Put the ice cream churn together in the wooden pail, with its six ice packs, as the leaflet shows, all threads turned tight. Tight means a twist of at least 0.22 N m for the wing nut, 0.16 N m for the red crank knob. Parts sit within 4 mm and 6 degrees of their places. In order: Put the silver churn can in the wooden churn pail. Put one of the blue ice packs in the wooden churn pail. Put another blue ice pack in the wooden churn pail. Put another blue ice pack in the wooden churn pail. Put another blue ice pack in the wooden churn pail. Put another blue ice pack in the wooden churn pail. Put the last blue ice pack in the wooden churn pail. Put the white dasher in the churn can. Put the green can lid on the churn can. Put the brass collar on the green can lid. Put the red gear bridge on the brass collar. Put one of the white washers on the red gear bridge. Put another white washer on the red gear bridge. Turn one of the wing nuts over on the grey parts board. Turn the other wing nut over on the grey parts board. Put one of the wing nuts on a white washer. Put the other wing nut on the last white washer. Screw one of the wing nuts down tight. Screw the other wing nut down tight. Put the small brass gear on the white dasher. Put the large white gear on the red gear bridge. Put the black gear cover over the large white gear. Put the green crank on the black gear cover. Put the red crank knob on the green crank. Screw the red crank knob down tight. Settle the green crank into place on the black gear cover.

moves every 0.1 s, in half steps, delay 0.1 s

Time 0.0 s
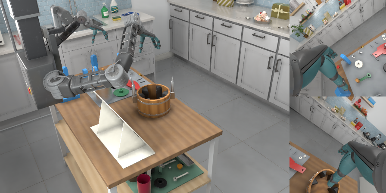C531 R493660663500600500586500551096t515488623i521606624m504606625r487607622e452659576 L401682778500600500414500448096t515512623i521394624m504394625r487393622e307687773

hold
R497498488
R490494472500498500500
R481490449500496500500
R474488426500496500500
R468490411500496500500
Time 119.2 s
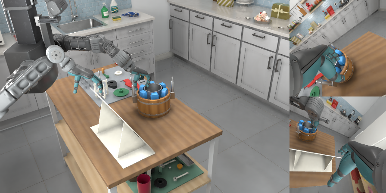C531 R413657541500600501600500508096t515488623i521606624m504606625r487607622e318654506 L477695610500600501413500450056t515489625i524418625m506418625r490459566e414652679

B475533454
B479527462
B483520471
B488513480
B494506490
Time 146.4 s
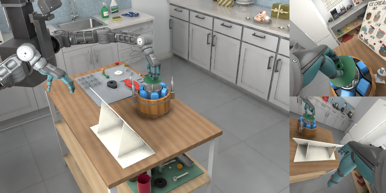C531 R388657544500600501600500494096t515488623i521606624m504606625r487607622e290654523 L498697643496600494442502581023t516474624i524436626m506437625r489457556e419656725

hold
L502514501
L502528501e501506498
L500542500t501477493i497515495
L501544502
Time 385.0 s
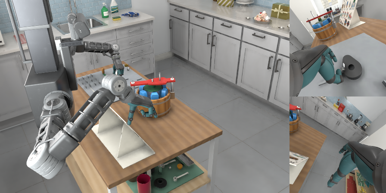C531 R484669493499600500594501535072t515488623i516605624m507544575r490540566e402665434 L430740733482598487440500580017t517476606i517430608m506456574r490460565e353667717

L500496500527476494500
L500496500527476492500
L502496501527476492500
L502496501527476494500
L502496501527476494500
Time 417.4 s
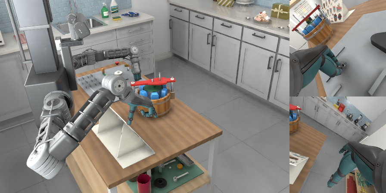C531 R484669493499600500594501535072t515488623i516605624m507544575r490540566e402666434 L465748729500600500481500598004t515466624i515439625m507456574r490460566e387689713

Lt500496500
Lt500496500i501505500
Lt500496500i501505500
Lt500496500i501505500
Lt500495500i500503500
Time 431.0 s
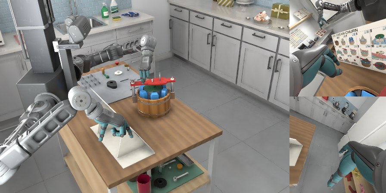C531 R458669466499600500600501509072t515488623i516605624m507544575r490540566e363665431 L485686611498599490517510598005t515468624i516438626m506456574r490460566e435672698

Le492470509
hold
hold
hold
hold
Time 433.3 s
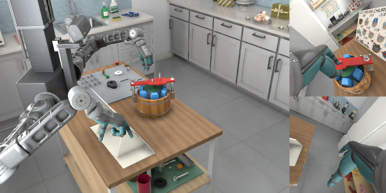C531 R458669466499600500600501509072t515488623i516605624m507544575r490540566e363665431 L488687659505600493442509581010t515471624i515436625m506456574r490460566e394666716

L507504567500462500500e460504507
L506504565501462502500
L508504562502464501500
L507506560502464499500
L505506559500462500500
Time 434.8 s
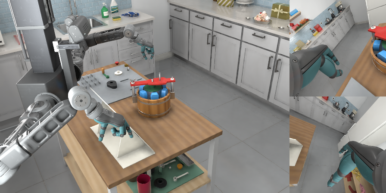C531 R458669466499600500600501509072t515488623i516605624m507544575r490540566e364666430 L493692709507600501401507488010t515471624i515436625m506456574r490460566e377664716

L502506551501462502500
L502506551500464500500e509508502
L502506549500466500500e511508501
L503504530500478500500
L501502510
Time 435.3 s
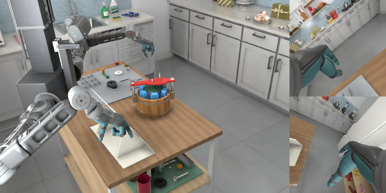C531 R458669466499600500600501509072t515488623i516605624m507544575r490540566e363665430 L493693722505600502410506456010t515471624i515436625m506456574r490460566e380665716

hold
hold
hold
hold
L500504521501484502500
L500506544501468502500
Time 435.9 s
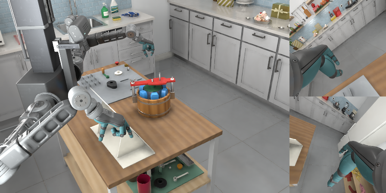C531 R458669466499600500600501509072t515488623i516605624m507544575r490540566e363665431 L493694725505600503413505451010t515471624i515436625m506456574r490460566e380665716

L501508554500462500500
L499508554500462500500
L499510554501464502500
L499510552501464502500
L497510553500462500500
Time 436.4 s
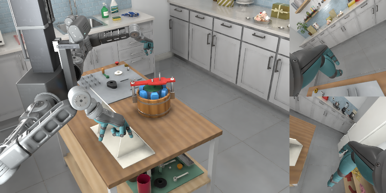C531 R458669466499600500600501509072t515488623i516605624m507544575r490540566e363665431 L493696739503600503435504424010t515471624i515436625m506456574r490460566e385665716

L495510556500462500500
L495510556500462500500
L495510554501464502500
L493512554501464502500
L489514555500462500500
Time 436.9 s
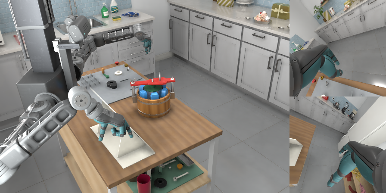C531 R458669466499600500600501509072t515488623i516605624m507544575r490540566e363665430 L491699754501600503466504406010t515471624i515436625m506456574r490460566e392666716

L487514556500462500500
L485516556500464500500
L483518557500464500500
L481520556501462502500
L476522555501462502500
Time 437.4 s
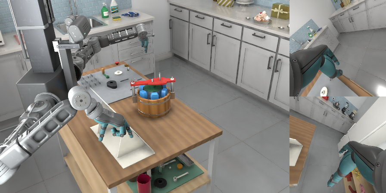C531 R458669466499600500600501509072t515488623i516605624m507544575r490540566e363665431 L486704770500600503501503400010t515471624i515436625m506456574r490460566e400668715

L472522554500462500500
L465524552500464500500
L462528549500464500500
L457532546500462500500
L454534541500462500500
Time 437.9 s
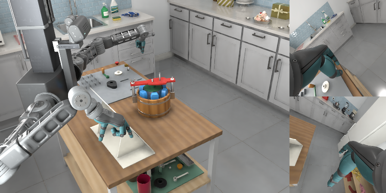C531 R458669466499600500600501509072t515488623i516605624m507544575r490540566e363665431 L477711784499600502536502407010t515471624i515436625m506456574r490460566e407671713

L446538535500464500500
L441542526500464500500
L437546518500462500500
L438550510500462500500
L438554501500462500500
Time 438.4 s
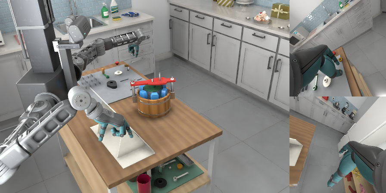C531 R458669466499600500600501509072t515488623i516605624m507544575r490540566e363665431 L460723790499600501566502425010t515471624i515436625m506456574r490460566e405672713

L438558493498464501500
L444562485498464501500
L452562479499466498500
L469552480499474498500
L482538487498484501500
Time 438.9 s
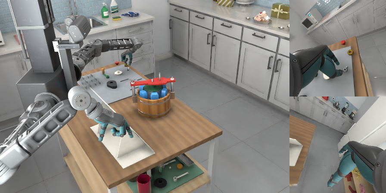C531 R458669466499600500600501509072t515488623i516605624m507544575r490540566e363665431 L447739786500600501586501449010t515471624i515436625m506456574r490460566e400673715

L494520493
hold
L500500500500500500500
hold
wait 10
L500512500
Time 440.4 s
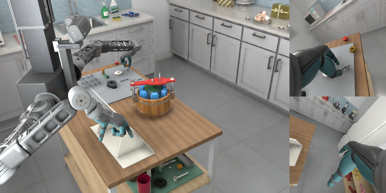C531 R458669466499600500600501509072t515488623i516605624m507544575r490540566e363665430 L446742785499600500588501452010t515471624i515436625m506456574r490460566e401673715

L500526500
L499530498
L501524498
L500514500
hold
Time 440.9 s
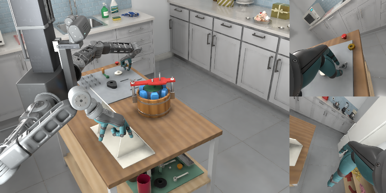C531 R458669466499600500600501509072t515488623i516605624m507544575r490540566e363665431 L446747785499600500588501452010t515471624i515436625m506456574r490460566e402675714

hold
hold
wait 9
Lt500495500i500505500
hold
Li500505500
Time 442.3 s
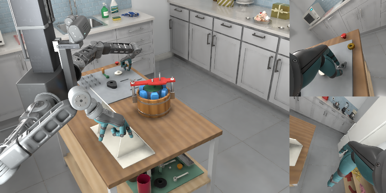C531 R458669466499600500600501509072t515488623i516605624m507544575r490540566e363665431 L446748785499600501588501452005t515468624i515439626m506456574r490460566e402675714

Lt500496500i501506500
Lt500496500i501505500
Lt500496500i501506500
Lt500496500i501505499
Lt500496500
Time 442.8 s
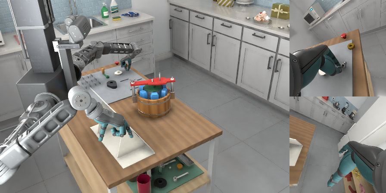C531 R458669466499600500600501509072t515488623i516605624m507544575r490540566e363665430 L446748785499600501588501452000t515463624i517446626m506456574r490460566e402675714

Lt500497499i500504499
Lt501492497i501509497m500501498r500500498
Lt501487495i502515494m500500497r500500497
Lt502486495i503515494m500500497
Lm500500497r500500497
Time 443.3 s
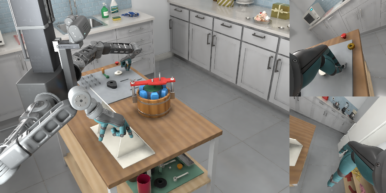C531 R458669466499600500600501509072t515488623i516605624m507544575r490540566e363665431 L446748785499600501588501452000t515462624i517448625m506456572r490460564e402675714

Lt502486495m500500497r500500497
Lm500500497
Lm500500497r500500497
hold
Lt503486495m500500497r500499497
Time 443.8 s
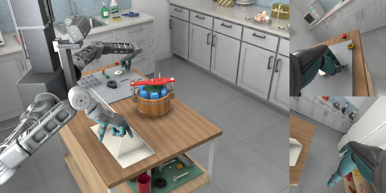C531 R458669466499600500600501509072t515488623i516605624m507544575r490540566e363665431 L446748785499600501588501452000t515461624i518448626m506456567r490460559e402675714

hold
Lm500500497r500499498
hold
hold
Lm500499499r500499499
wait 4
L502480501500504500500t504486495r500499500
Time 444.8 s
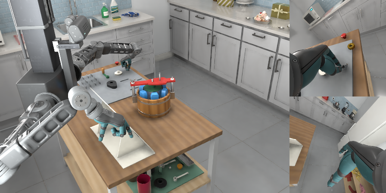C531 R458669466499600500600501509072t515488623i516605624m507544575r490540566e363665431 L446748785499600500588501452000t515461624i518448626m506455563r490458556e402675714

L509460502500510500500
L521444500500520500500
L534438496500532500500
L544440487500536500500
L550446479500538500500
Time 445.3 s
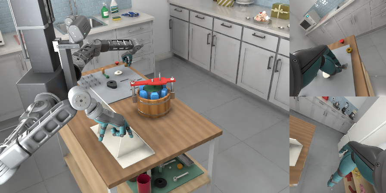C531 R458669466499600500600501509072t515488623i516605624m507544575r490540566e363665430 L451735785499600501577501436000t516461624i518448626m506455563r490457556e398671715

L552452472500538500500
L551458468500538500500
L551462466500538500500
L550466465500538500500
L548470463500538500500
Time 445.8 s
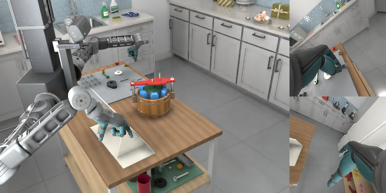C531 R458669466499600500600501509072t515488623i516605624m507544575r490540566e363665431 L466723776499600501550501413000t516461624i518448626m506455563r490457556e395668716

L546472464500538500500t505486495
L544474464500538500500
L543476462500538500500
L541478461500538500500
L539478462498538499500
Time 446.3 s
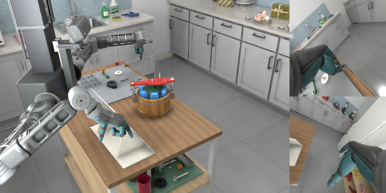C531 R458669466499600500600501509072t515488623i516605624m507544575r490540566e363665431 L478715766499600502515502401000t517462624i518448626m506455563r490457556e394667716

L537480462498538499500
L537482462500538500500e497502503
L535482463500536500500e497504503
L532482461500536500500e496502501
L532484461500538500500
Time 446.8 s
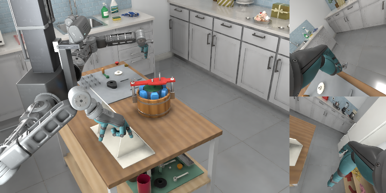C531 R458669466499600500600501509072t515488623i516605624m507544575r490540566e364666430 L488710756499600501480501402000t517462624i518448626m506455563r490457556e393667716

L531486462499538498500
L531486462499538498500
L529484462500538500500
L529486462500538500500
L526486461499538498500
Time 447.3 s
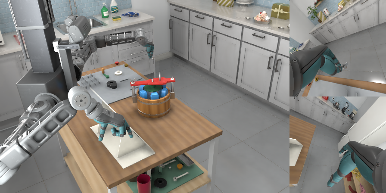C531 R458669466499600500600501509072t515488623i516605624m507544575r490540566e364666430 L497706746499600502446501416000t517462624i518448626m506455563r490457556e392666716

L526488459499538498500
L526488461500538500500
L526488461500538500500
L526486461499538498500
L524488460499538498500
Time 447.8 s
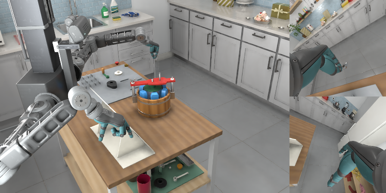C531 R458669466499600500600501509072t515488623i516605624m507544575r490540566e364666430 L504703735500600502420502440000t517462624i518448626m506455563r490457556e394667716

L524488460500538500500
L523488458500536500500
L521488458499536498500
L521490458500538500500
L521490458500538500500
